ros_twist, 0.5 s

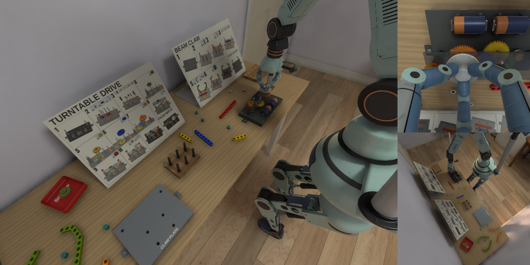R 332 -163 821, 0 0 -100, 54 84 0, 15, tips 0 -16 145, 12 8 145, -14 8 145. Base. Camera 108 572 1355, 44 -48 -76, -79 -62 -6

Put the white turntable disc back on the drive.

twist: {linear: {x: 0.001, y: -0.001, z: 0.021}, angular: {x: 0.00, y: 0.00, z: 0.00}}
gripper: {position: 0.072}
thumb: {thumb_x: 0.000, thumb_y: -0.073, thumb_z: 0.007}
index: {index_x: 0.072, index_y: 0.041, index_z: 0.010}
middle: {middle_x: -0.068, middle_y: 0.039, middle_z: 0.010}
cmd_vel: {linear: {x: 0.000, y: 0.000}, angular: {z: 0.000}}
